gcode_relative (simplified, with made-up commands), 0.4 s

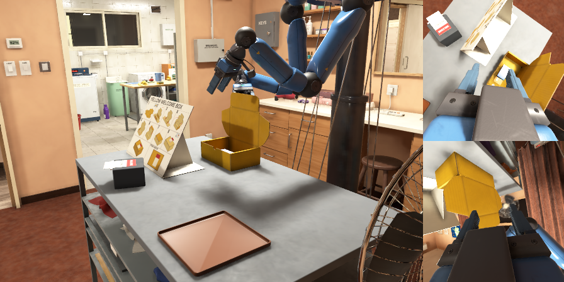R 360 -164 1059, 23 82 -53, -96 27 0, 70. L 611 78 1167, 33 -47 -82, -83 -56 0, 62. Base. Camera 1101 1287 1316, -35 -90 -26, -93 37 -3

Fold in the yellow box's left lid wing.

M100 (base) 26.3 -78.9 8.7
